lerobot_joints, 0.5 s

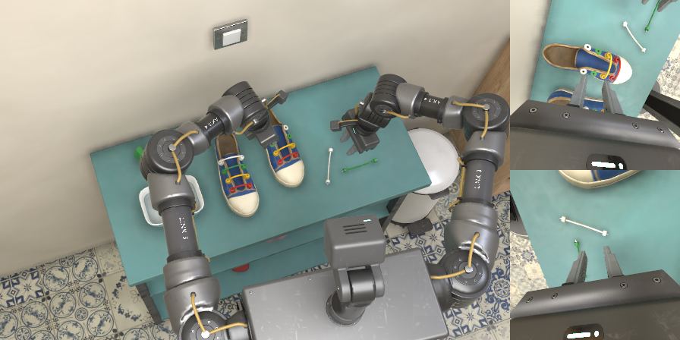R joints 88 34 -108 90 -60 3 45, 557 -227 879, 3 20 -98, 98 18 7, 31. L joints 94 5 -107 73 -57 10 86, 602 -12 948, 8 -30 -95, -97 -24 0, 28. Torso joints 774. Base. Camera -175 261 2674, 37 -11 -92, -23 -97 3
{"right_j1.pos": 87.7, "right_j2.pos": 34.1, "right_j3.pos": -107.7, "right_j4.pos": 90.4, "right_j5.pos": -60.3, "right_j6.pos": 2.9, "right_j7.pos": 45.4, "right_grip.pos": 28, "left_j1.pos": 93.8, "left_j2.pos": 5.1, "left_j3.pos": -107.2, "left_j4.pos": 73.3, "left_j5.pos": -56.8, "left_j6.pos": 10.1, "left_j7.pos": 85.5, "left_grip.pos": 26, "t1.pos": 773.6, "forward.pos": 0.0, "left.pos": 0.0, "turn_left.pos": 0.0}

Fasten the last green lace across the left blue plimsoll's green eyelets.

{"right_j1.pos": 87.2, "right_j2.pos": 37.3, "right_j3.pos": -111.6, "right_j4.pos": 92.7, "right_j5.pos": -66.6, "right_j6.pos": -3.4, "right_j7.pos": 48.1, "right_grip.pos": 28, "left_j1.pos": 93.7, "left_j2.pos": 5.1, "left_j3.pos": -107.2, "left_j4.pos": 73.5, "left_j5.pos": -56.8, "left_j6.pos": 9.9, "left_j7.pos": 85.5, "left_grip.pos": 26, "t1.pos": 773.6, "forward.pos": 0.0, "left.pos": 0.0, "turn_left.pos": 0.0}
